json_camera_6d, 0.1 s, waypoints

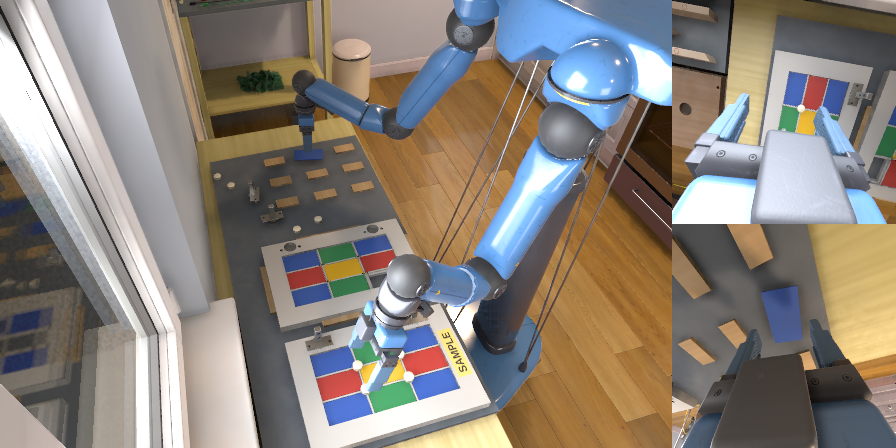R -95 -279 1756, 1 70 72, -7 -72 69, 70. L 57 269 1007, -31 81 50, -28 -58 76, 94. Base. Camera 1152, -1 -69 -72
{"right": {"position": [-0.095, -0.279, 1.756], "rotation": [-0.998, 0.057, -0.038, -0.068, -0.716, 0.695], "gripper": 0.070}, "left": {"position": [0.057, 0.269, 1.007], "rotation": [-0.908, -0.092, -0.408, -0.283, -0.583, 0.762], "gripper": 0.094}, "base": [0.000, 0.000, 0.000]}

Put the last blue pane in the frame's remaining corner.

{"right": {"position": [-0.095, -0.277, 1.757], "rotation": [-0.998, 0.056, -0.038, -0.067, -0.720, 0.691], "gripper": 0.070}, "left": {"position": [0.057, 0.271, 1.007], "rotation": [-0.908, -0.092, -0.408, -0.284, -0.583, 0.761], "gripper": 0.094}, "base": [-0.001, 0.000, 0.000]}
